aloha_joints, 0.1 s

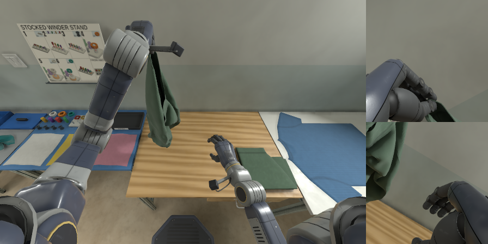R joints -18 -31 10 124 21 -17 -8, 419 -131 430, 59 25 -77, 78 9 62, 50, tips 15 14 124, 21 79 125, 4 80 125, -12 80 121, -28 82 110. L joints 14 72 -39 103 2 -89 37, 609 112 790, 70 5 -71, -71 -5 -70, 0, tips 15 -39 125, 21 -50 126, 3 -47 126, -13 -47 121, -28 -49 110. Torso joints 768. Base. Head 0 49. Camera 112 0 966, 66 0 -75, 0 -100 0
[0.246, 1.250, -0.680, 1.802, 0.029, -1.555, 0.641, 0.00, 0.015, -0.039, 0.125, 0.021, -0.050, 0.126, 0.003, -0.047, 0.126, -0.013, -0.047, 0.121, -0.028, -0.049, 0.110, -0.318, -0.541, 0.173, 2.158, 0.374, -0.305, -0.148, 0.52, 0.015, 0.014, 0.124, 0.021, 0.079, 0.125, 0.004, 0.080, 0.125, -0.012, 0.080, 0.121, -0.028, 0.082, 0.110, 0.768, 0.000, 0.000, 0.000, 0.002, 0.852]

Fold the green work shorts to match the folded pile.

[0.245, 1.251, -0.680, 1.802, 0.029, -1.557, 0.640, 0.00, 0.020, -0.075, 0.106, 0.019, -0.028, 0.115, 0.005, -0.036, 0.119, -0.013, -0.047, 0.122, -0.028, -0.049, 0.110, -0.303, -0.550, 0.086, 2.090, 0.395, -0.122, -0.115, 0.52, 0.015, 0.014, 0.124, 0.021, 0.079, 0.125, 0.004, 0.080, 0.125, -0.012, 0.080, 0.121, -0.028, 0.082, 0.110, 0.768, 0.000, 0.000, 0.000, 0.001, 0.852]
